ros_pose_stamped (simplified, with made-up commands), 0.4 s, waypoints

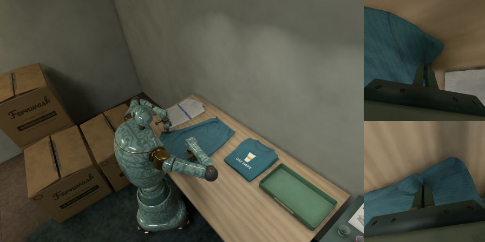R 335 -184 61, -1 4 -100, -100 5 1, 4. L 364 255 16, -5 -6 -100, 52 85 -8, 6. Base. Camera -147 -1110 1428, 33 67 -67, 82 -55 -14
right_pose: {position: {x: 0.3352, y: -0.1835, z: 0.0607}, orientation: {x: -0.688, y: 0.725, z: 0.017, w: 0.011}}
right_gripper: {position: 0.0038}
left_pose: {position: {x: 0.3635, y: 0.2548, z: 0.0156}, orientation: {x: -0.270, y: -0.962, z: 0.037, w: 0.018}}
left_gripper: {position: 0.0064}
base: {forward: 0.0000, left: 0.0000, turn_left: 0.000}

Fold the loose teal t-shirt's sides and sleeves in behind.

right_pose: {position: {x: 0.3433, y: -0.1257, z: 0.1089}, orientation: {x: -0.623, y: 0.781, z: 0.039, w: 0.023}}
right_gripper: {position: 0.0047}
left_pose: {position: {x: 0.3640, y: 0.2555, z: 0.0130}, orientation: {x: -0.270, y: -0.962, z: 0.036, w: 0.017}}
left_gripper: {position: 0.0059}
